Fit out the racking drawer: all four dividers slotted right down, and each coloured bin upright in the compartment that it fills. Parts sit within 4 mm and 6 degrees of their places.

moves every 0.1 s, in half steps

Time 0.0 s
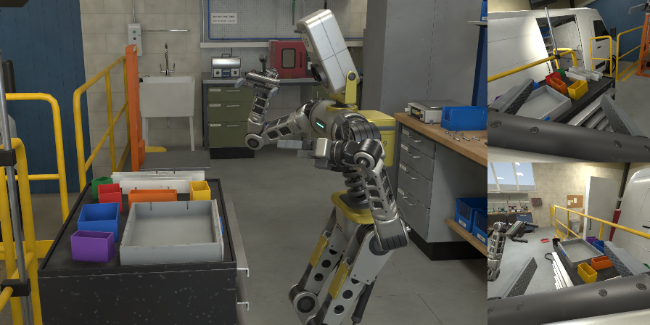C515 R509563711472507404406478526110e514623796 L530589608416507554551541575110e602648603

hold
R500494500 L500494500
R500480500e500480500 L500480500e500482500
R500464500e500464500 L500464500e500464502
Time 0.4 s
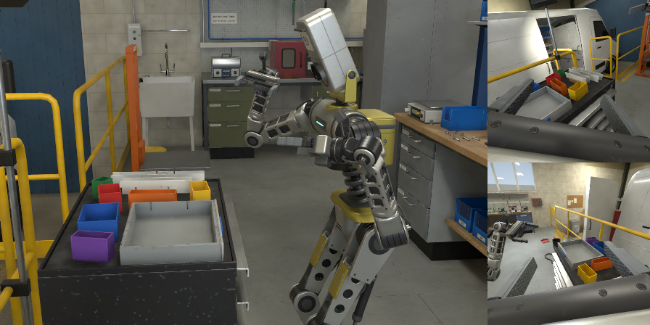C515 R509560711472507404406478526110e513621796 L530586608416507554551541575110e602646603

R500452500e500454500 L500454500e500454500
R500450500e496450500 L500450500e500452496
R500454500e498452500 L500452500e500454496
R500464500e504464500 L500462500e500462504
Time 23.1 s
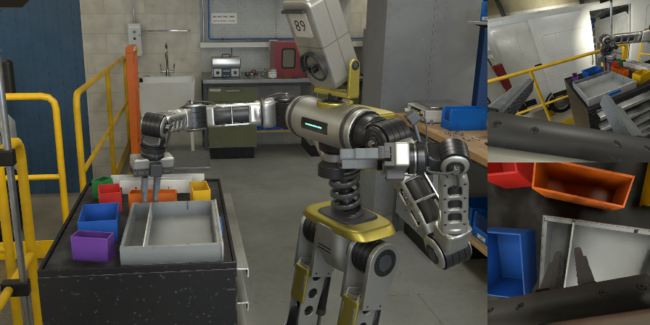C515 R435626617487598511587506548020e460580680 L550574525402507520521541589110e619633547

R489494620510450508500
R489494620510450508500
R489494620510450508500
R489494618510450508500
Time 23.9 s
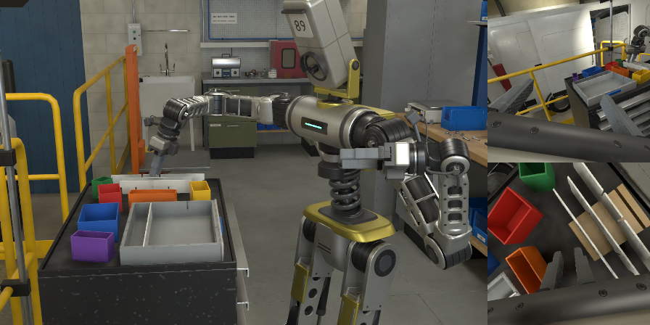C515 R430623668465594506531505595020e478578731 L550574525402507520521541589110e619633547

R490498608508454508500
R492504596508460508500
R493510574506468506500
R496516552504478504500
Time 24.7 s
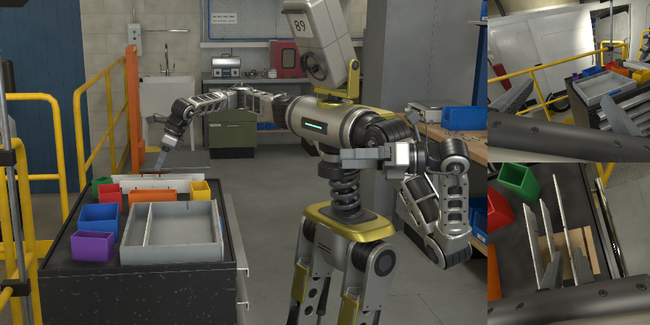C515 R428627692458591498495500600020e499576748 L550574525402507520521541589110e619633547

hold
R498510500
R498522500
R500536500
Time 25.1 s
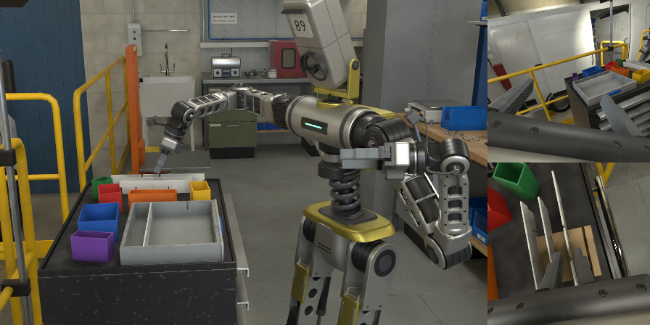C515 R428630692458591498495500600020e499576748 L550574525402507520521541589110e619633547

R500542500
R500536500
R500524500
R500512500
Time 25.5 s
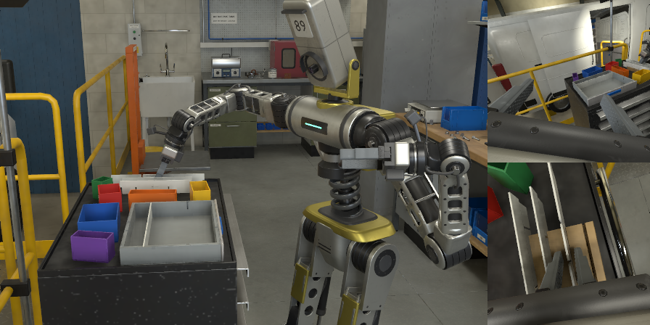C515 R428637692458591498495500600020e498576747 L550574525402507520521541589110e619633547

hold
hold
R500500500500500500480
hold
hold
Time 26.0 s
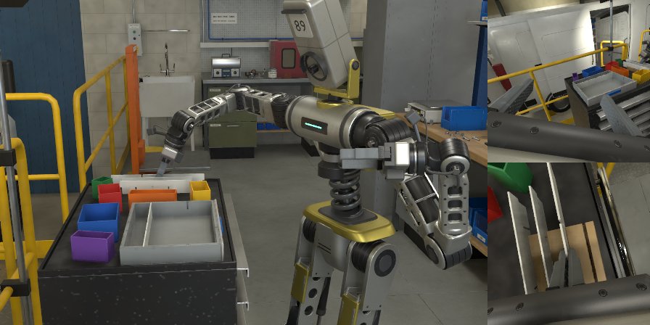C515 R428637692458591498495500600003e498576747 L550574525402507520521541589110e619633547

hold
hold
hold
R500488500
R500476500
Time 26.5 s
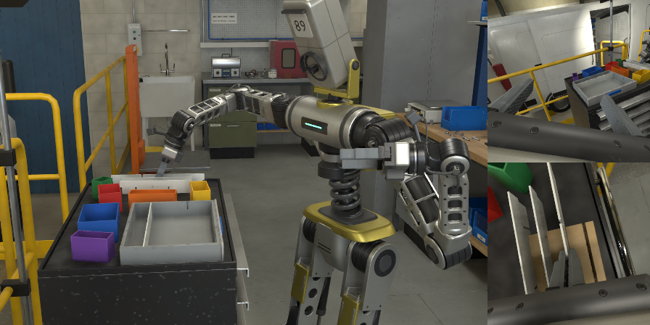C515 R428636692458591498495500600003e498576747 L550574525402507520521541589110e619633547

R500456500
R502440496500498500500
R507432482500492500500
R512434462500484500500
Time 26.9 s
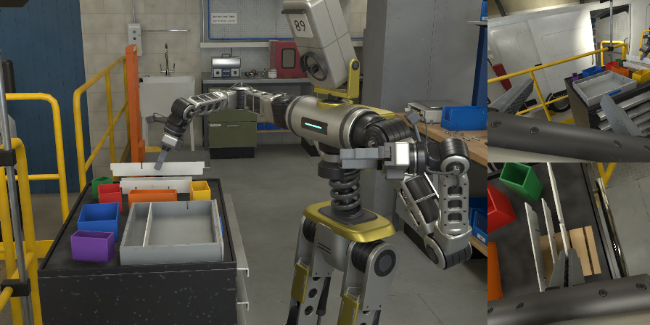C515 R428625691458591497493500600003e499576748 L550574526402507520521541589110e619633547

R519450439500474500500
R525470417500464500500
R532488397500454500500
R537498385500450500500
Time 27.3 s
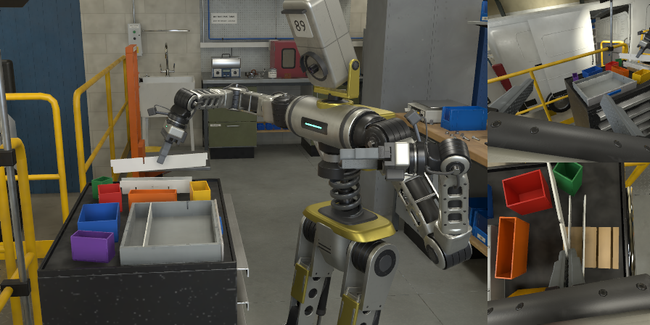C515 R434617674460591486467500595003e492576744 L550574525402507520521541589110e619633547

R539504382500448500500e446502458 Le502500500
R539504382500446500500e444498450
R539502382498446500500
R541504384498448498500
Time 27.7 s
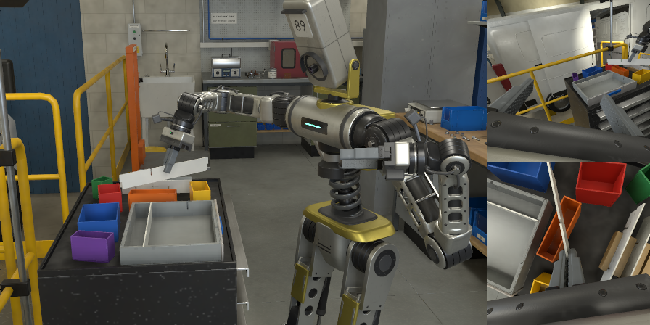C515 R442618649468591472433500575003e480577733 L550574525402507520521541589110e620633547

R541502384500448500500
R543502384500446500500
R543502384498448500500e451500416
R543502386498448500500
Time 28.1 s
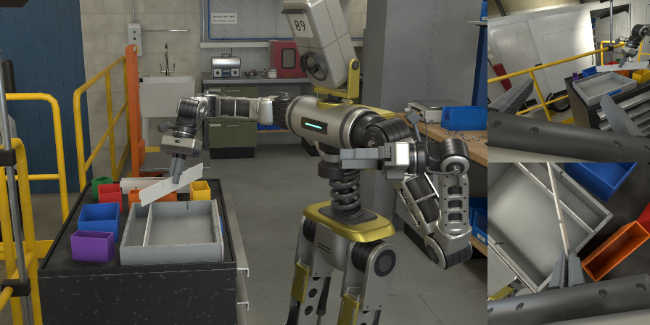C515 R451619623482591462410500543003e468578716 L550574525402507520521541589110e620633547

R543502386500448500500
R543504388500448500500
R538510399498454500500
R532516415498460500500
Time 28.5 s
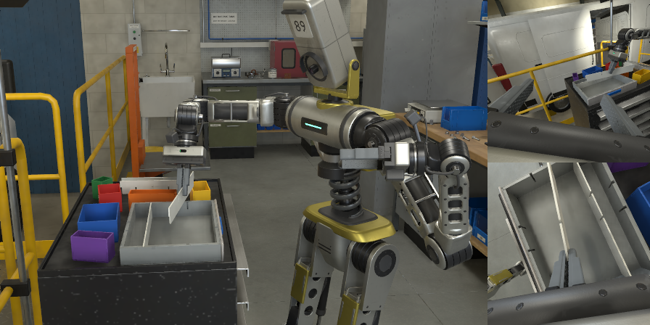C515 R460620600497591458400500507003e461579694 L550574525402507520521541589110e620633546

R523520437498470500500
R516522459500480500500
R509520480500490500500
R502518494
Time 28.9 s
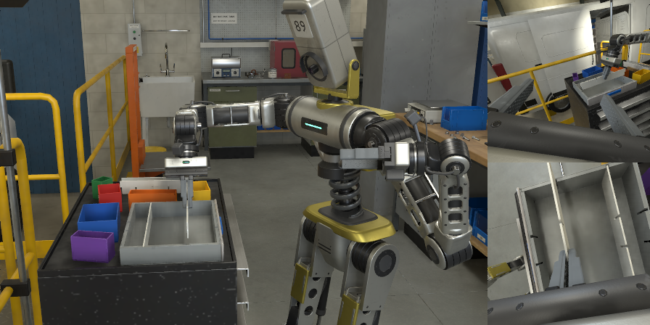C515 R464625590505591458400501490003e460582685 L550574525402507520521541589110e620633546

hold
hold
hold
hold
R500502500
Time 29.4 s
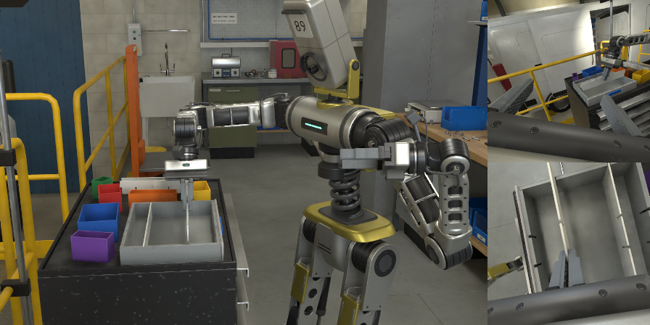C515 R464626590505591458400501490003e461583685 L550574525402507520521541589110e620633546

R500504500498500502500
R500512500
R500516500
R500522500
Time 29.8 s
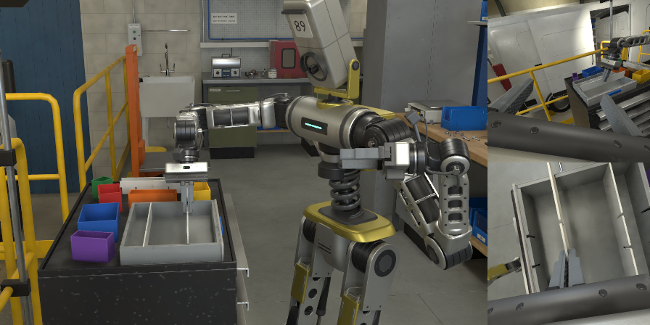C515 R464628590504590457400500490003e461584685 L550574525402507520521541589110e620633546

R500524500
R500524500
R500522502
R500524502
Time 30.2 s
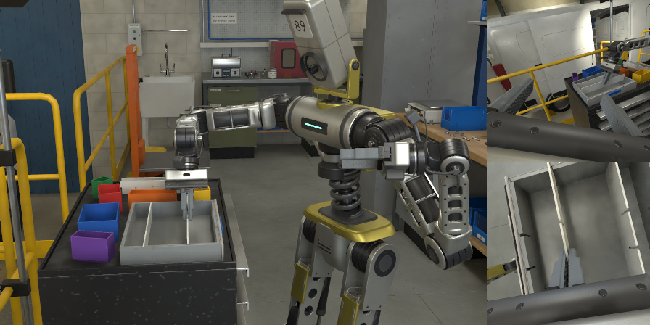C515 R463633590504590457400500490003e461586685 L550574525402507520521541589110e620633546

R500524500
R500520500
R500514500
R500510500e500498500
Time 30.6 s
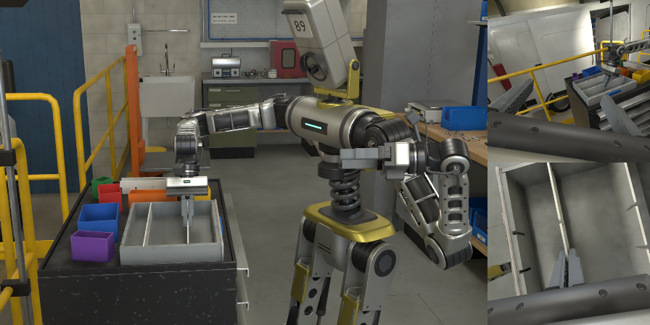C515 R463638590504590457400500490003e461588686 L550574525402507520521541589110e620633546

R500506500
hold
hold
R500502500500500500517
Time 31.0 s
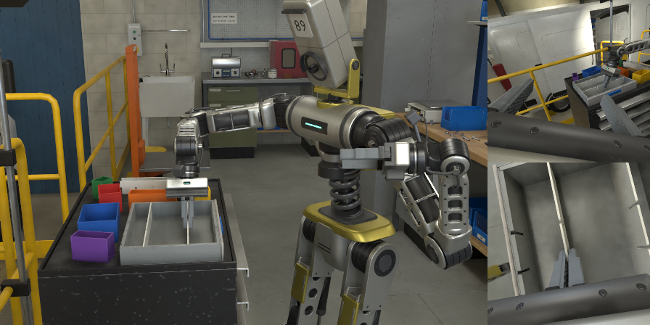C515 R463638590504590457400500490003e461588685 L550574525402507520521541589110e620633547

hold
hold
hold
hold
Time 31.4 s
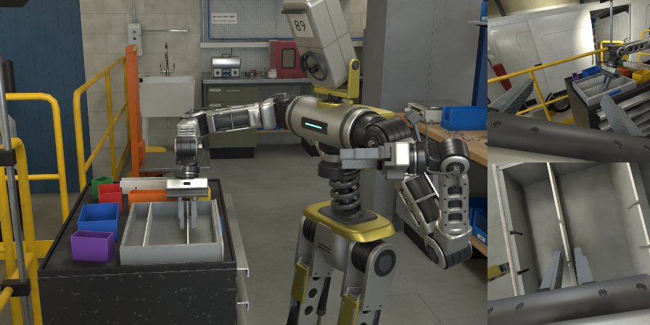C515 R463639590504590457400500490020e461588685 L550574525402507520521541589110e620633547

hold
hold
hold
hold
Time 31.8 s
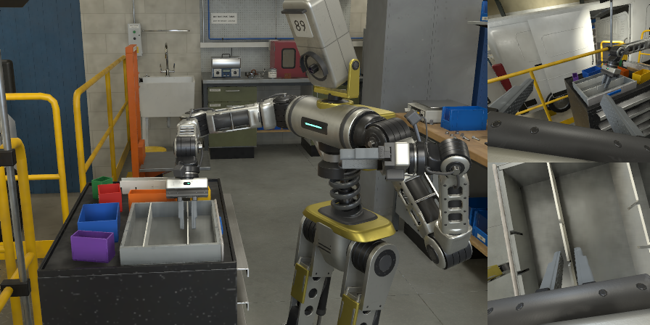C515 R463639590504590457400500490020e461588685 L550574525402507520521541589110e620633547

hold
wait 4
R500490500
R500478502
R496466508500506500500
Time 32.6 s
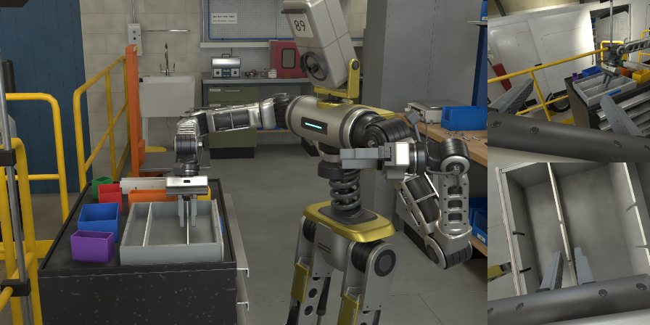C515 R463636590504590457400500490020e461587686 L550574525402507520521541589110e620633547

R491460520500512500500
R482458539498522500500
R474464559498534500500
R465476581498546502500
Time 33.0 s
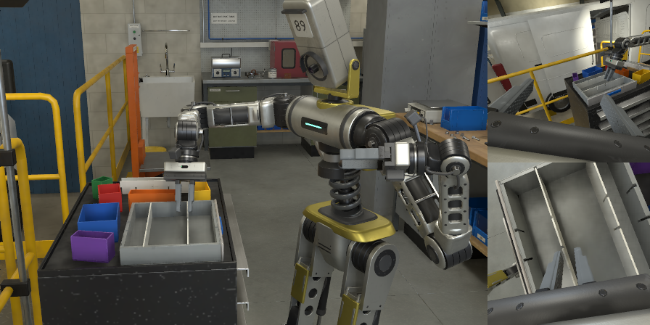C515 R460628598497590457400499507020e461583694 L550574525402507520521541589110e620633547

R458488596498554502500
R454494604498556502500
R454496606498558502500
R456496606498560502500
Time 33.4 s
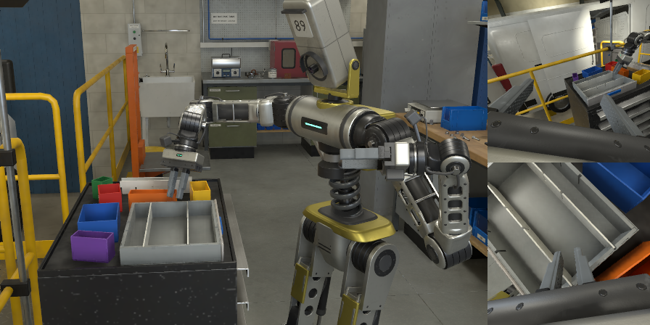C515 R450626620478589460411498546020e467582713 L550574525402507520521541589110e620633547

R456496608498560502500e541486578
R456496608498558502500
R456496608498558502500
R455496610500558502500
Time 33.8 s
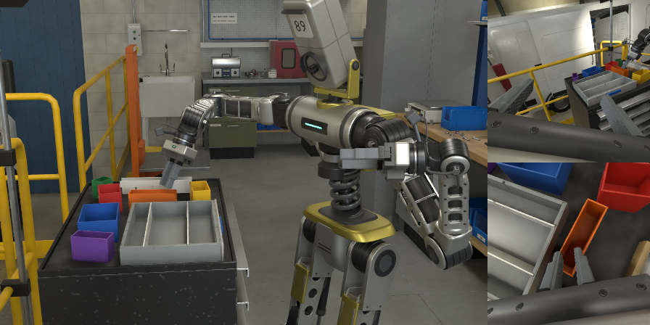C515 R441625643461588472440499580020e477579729 L550574525402507520521541589110e620633547

R456496608500558502500
R458498606498558502500
R462502601498554502500
R471504583500544502500
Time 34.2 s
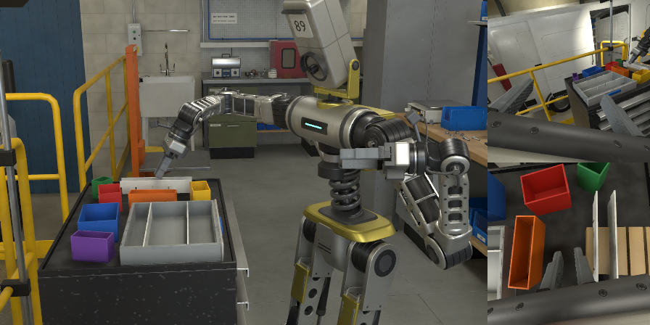C515 R432625666452587489478500597020e486578739 L550574525402507520521541589110e620633546

R477506561500532502500
R484508537500520500500
R491508520500512500500
hold
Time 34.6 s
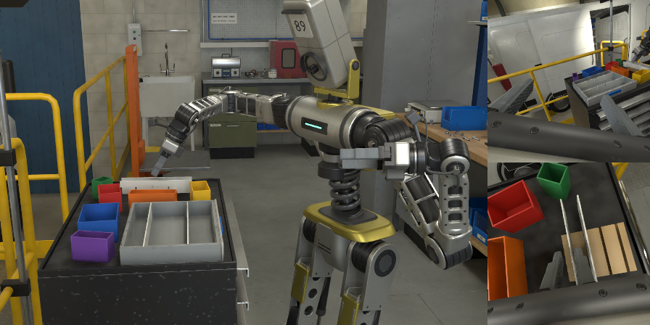C515 R428626675450587498495500600020e488578741 L550574525402507520521541589110e620633547

R500502502
hold
hold
R502510500
R502520500
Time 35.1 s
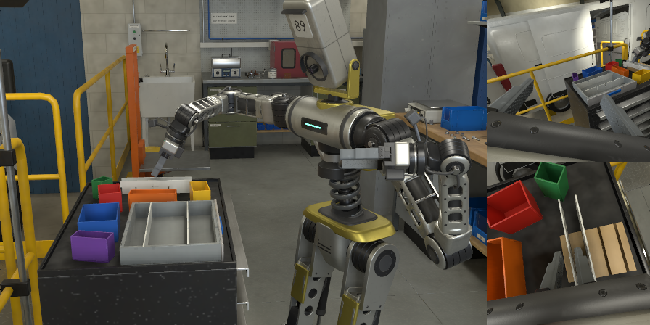C515 R429627675450587498496500600020e489578741 L550574525402507520521541589110e620633547

R500534500
R498542500
R500538500
R500524500
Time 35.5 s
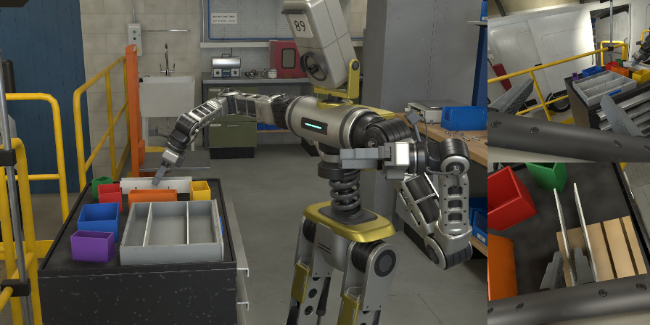C515 R429635676450587498496500600020e488579741 L550574525402507520521541589110e620633547

R500512500
hold
hold
R500498500500500500480
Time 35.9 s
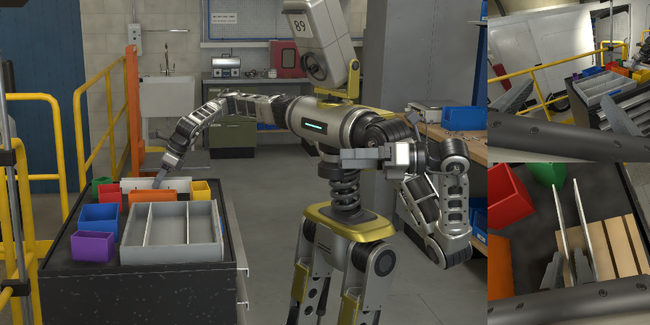C515 R429636676450587498495500600020e488579741 L550574525402507520521541589110e620633547

hold
hold
R500500500
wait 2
R500490500
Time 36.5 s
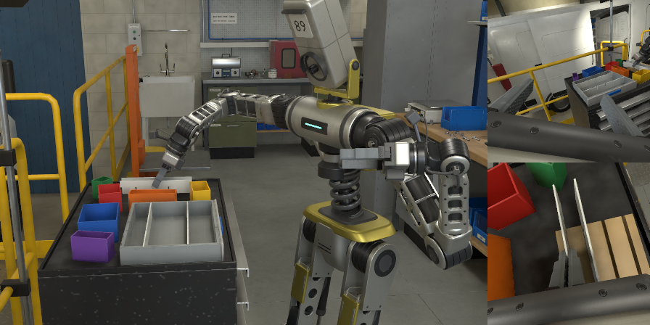C515 R428636675450587498495500600003e488579741 L550574525402507520521541589110e620633547

R500476500
R500454498
R502438494
R507432480
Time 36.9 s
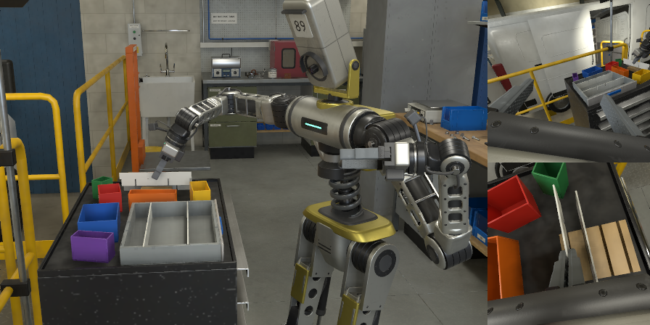C515 R429628675450587498496500600003e488578741 L550574525402507520521541589110e620633547

R512436460
R517454435500498500500e456494460 Le500500500
R524476413e442496442
R528492395500498500500e433500423
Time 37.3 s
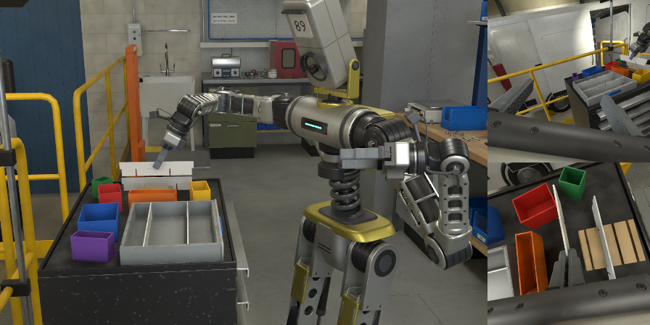C515 R432618662450587498495500600003e480577733 L550574526402507520521541589110e620633547

R531504385500498500500e432506409
R533508381500498500500e436508397
R533508381e444508390
R535506381498498500500e455502382
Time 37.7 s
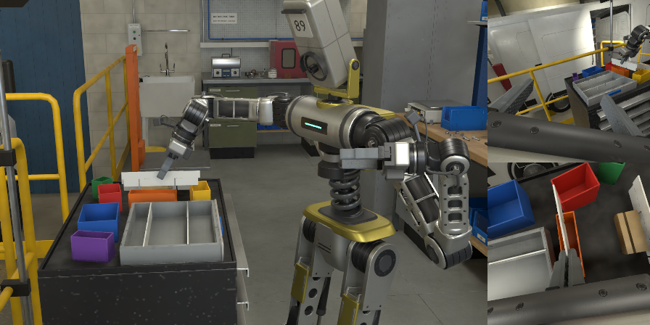C515 R438618640450587497493500600003e466579711 L550574525402507520521541589110e620633547

R535506379498496500500 Le498500498
R535506379
R533508381
R533512389500498502500
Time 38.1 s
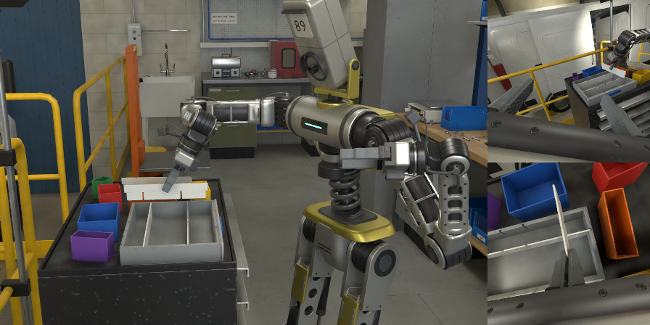C515 R446620612451587496492500600003e460579684 L550574525402507520521541589110e619633547

R530512397500496502500
R525516417
R517516439
R509514464
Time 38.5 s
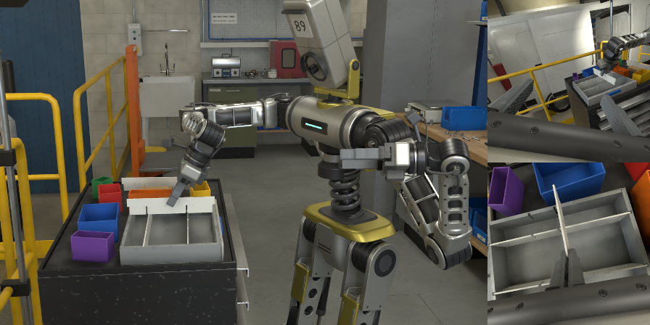C515 R451623595450586496491499600003e462580666 L550574525402507520521541589110e619633546

R505512484
R502508494
hold
hold
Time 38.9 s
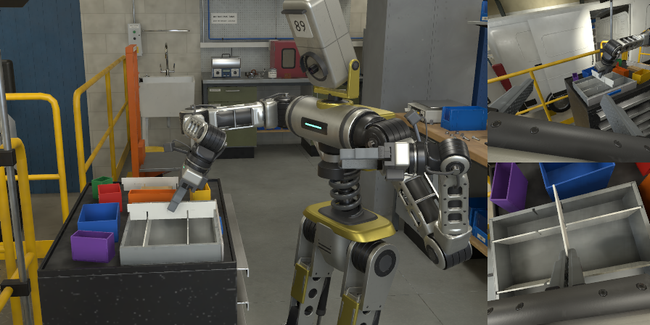C515 R452625591450586495490500600003e463581664 L550574525402507520521541589110e619633546

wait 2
R500502502
R500506502500500498500
R500512502
R500518500
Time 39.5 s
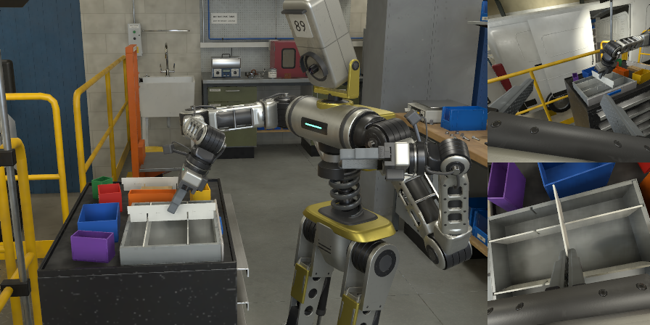C515 R452627591451587495490500600003e463582664 L550574525402507520521541589110e619633546

R500524500
R500526500
R500526500
R500526500
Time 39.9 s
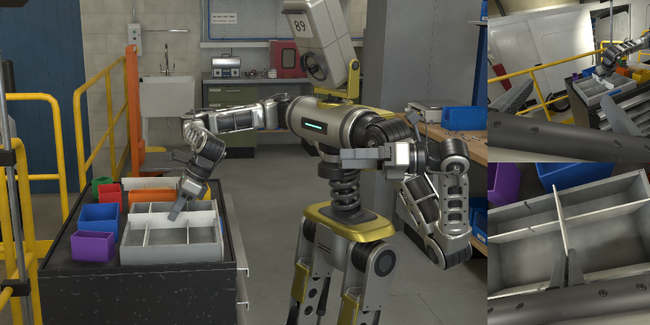C515 R452633591451587495490500600003e463585664 L550574525402507520521541589110e619633546

R500524500
R502524500
R500520500
R500512500
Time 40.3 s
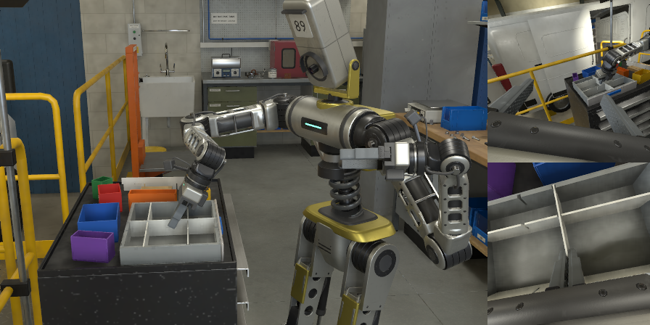C515 R452638591451587495490500600003e463587664 L550574525402507520521541589110e619633546

R500506500
hold
hold
hold
R500502500500500498518
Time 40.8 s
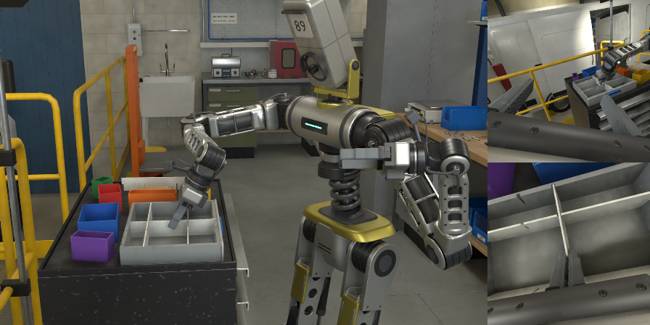C515 R452638591451587495490500600003e463588664 L550574525402507520521541589110e619633546

hold
R500502500500500500500
hold
hold
hold
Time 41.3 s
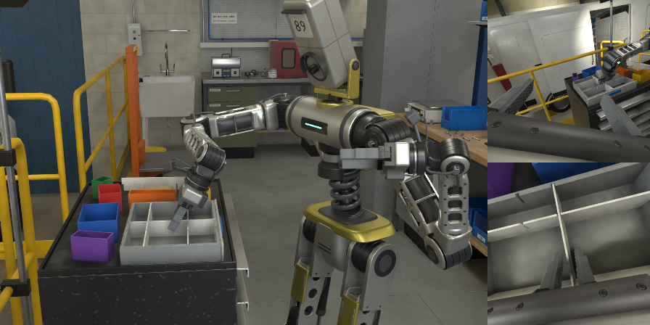C515 R452638591451587495490500600021e463588664 L550574525402507520521541589110e619633546

R500490500
R500478500
R500460504
R498448510500500498500
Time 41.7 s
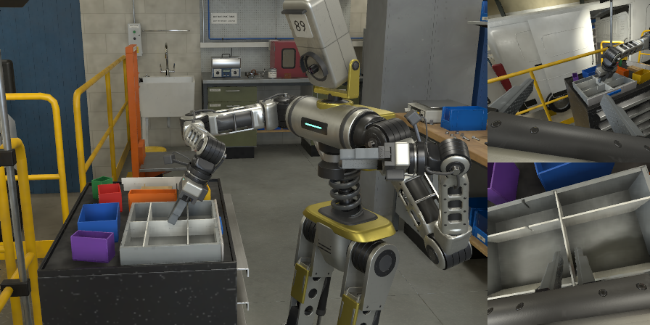C515 R452632592451587495490500600021e463586665 L550574525402507520521541589110e619633546

R493444524500500496500
R488448544500500494500
R481466567500502490500
R476484587503502486500
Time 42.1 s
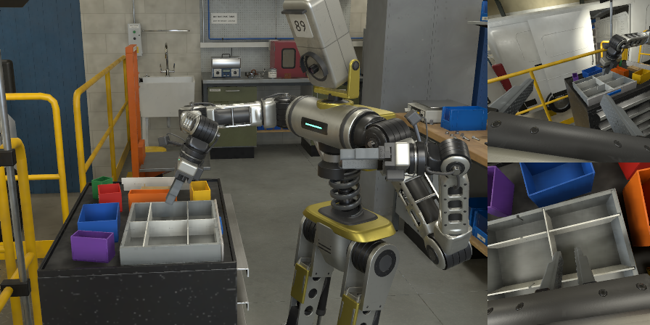C515 R449623603456590496491501600021e461581674 L551574525402507520521541589110e619633546

R474496599503502482500
R474502607501502482500
R473504609501502482500
R473506609503502482500
